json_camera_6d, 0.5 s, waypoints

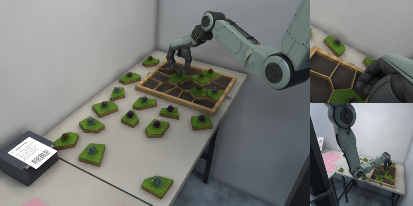R 104 -151 1217, -2 80 60, -72 -43 55, 41, tips 19 26 149, 31 86 150, 8 86 150, -13 49 80. Base. Camera 671, 2 -80 -59
{"arm": {"position": [0.104, -0.151, 1.217], "rotation": [-0.695, 0.420, -0.584, -0.719, -0.426, 0.549], "gripper": 0.041, "thumb": [0.019, 0.026, 0.149], "index": [0.031, 0.086, 0.150], "middle": [0.008, 0.086, 0.150], "ring": [-0.013, 0.049, 0.080]}, "base": [0.000, 0.000, 0.000]}

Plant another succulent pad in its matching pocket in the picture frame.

{"arm": {"position": [-0.022, -0.094, 1.111], "rotation": [-0.186, 0.580, -0.793, -0.982, -0.123, 0.140], "gripper": 0.040, "thumb": [0.020, 0.026, 0.149], "index": [0.031, 0.086, 0.150], "middle": [0.008, 0.086, 0.150], "ring": [-0.013, 0.049, 0.080]}, "base": [0.000, 0.000, 0.000]}
